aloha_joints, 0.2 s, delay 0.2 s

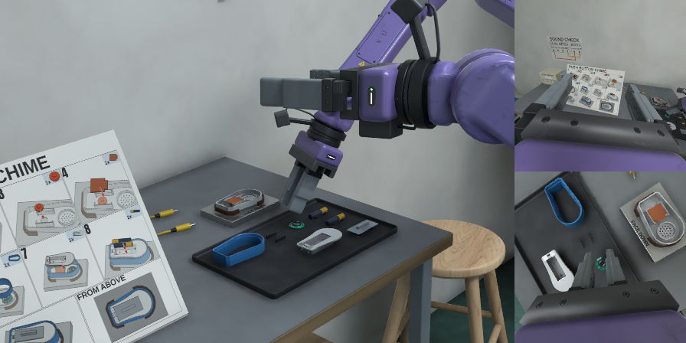R joints 125 46 31 112 75 30 26, 547 -204 53, 43 26 -87, 52 -85 0, 23. L joints 133 111 77 137 77 40 -9, 472 325 426, 92 -39 -8, -40 -90 -17, 94. Torso joints 715. Base. Camera 375 1195 684, 15 -91 -37, -99 -15 -4
[2.328, 1.939, 1.341, 2.389, 1.350, 0.705, -0.152, 1.00, 2.182, 0.798, 0.538, 1.954, 1.316, 0.516, 0.461, 0.24, 0.715, 0.000, 0.000, 0.000]

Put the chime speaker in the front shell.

[2.327, 1.939, 1.342, 2.389, 1.350, 0.705, -0.151, 1.00, 2.163, 0.800, 0.538, 1.948, 1.320, 0.495, 0.441, 0.24, 0.715, 0.000, 0.000, 0.000]
